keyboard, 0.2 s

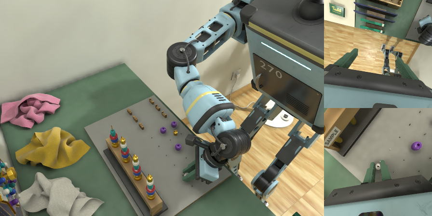R 80 710 400, -51 86 5, 9 0 100, 16. L 390 391 252, 0 100 0, -57 0 82, 110. Base. Camera 743, 0 72 70, 100 0 0

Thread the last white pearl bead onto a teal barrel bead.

R> a12 r26 w6 q3 x10
